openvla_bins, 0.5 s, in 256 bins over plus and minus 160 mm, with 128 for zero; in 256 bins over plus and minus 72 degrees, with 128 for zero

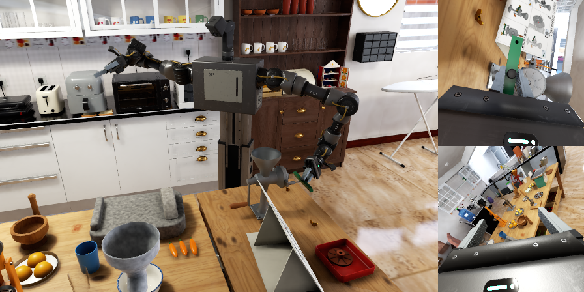R -581 -368 1612, -54 53 -65, -70 15 70, 110. L 406 163 1543, -58 60 -55, -38 -80 -47, 23. Base. Camera 926, -1 -91 -41

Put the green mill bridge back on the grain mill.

128 128 128 128 128 128 255 117 107 123 119 115 156 0 128 128 128
